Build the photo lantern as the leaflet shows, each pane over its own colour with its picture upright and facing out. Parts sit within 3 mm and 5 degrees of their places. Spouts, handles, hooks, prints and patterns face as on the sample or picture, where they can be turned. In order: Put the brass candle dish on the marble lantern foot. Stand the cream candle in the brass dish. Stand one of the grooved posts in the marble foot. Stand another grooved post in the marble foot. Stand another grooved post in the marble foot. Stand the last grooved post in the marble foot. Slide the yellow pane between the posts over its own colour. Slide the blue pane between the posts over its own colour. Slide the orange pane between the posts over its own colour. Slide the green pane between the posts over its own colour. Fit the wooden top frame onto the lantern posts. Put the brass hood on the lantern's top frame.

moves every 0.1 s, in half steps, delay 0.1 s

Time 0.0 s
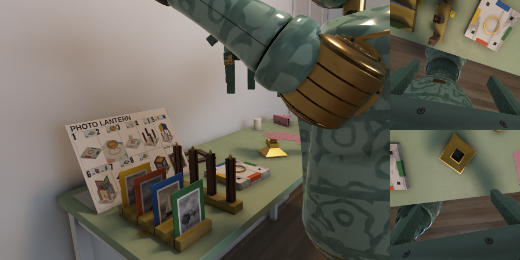C513 R590533522501600500561500580110e656502507 L529518439500600500560500580110e489462379

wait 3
Re504490498 Le498496500
Re506484497 Le498492502
Re506482495 L502502498e498490502
R502502498e506480495 Le498490502
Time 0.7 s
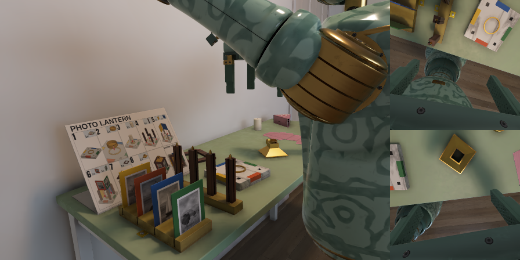C513 R590532523501600500561500580110e656500506 L529518439500600500560500580110e489461379

Re507474495 Le498488502
R500500500e507470495 Le498488502
Re506468495 Le498486502
Re506466495 Le498484502
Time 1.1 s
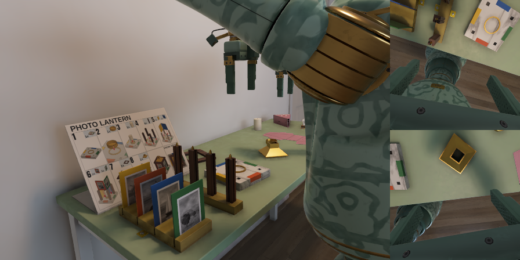C513 R590533522501600500561500580110e658494505 L529518439499600500560501580110e489458380

Re506462495 Le498484502
R500500498e506458495 Le500484502
Re504460496 Le500484502
Re504464498 Le500484502
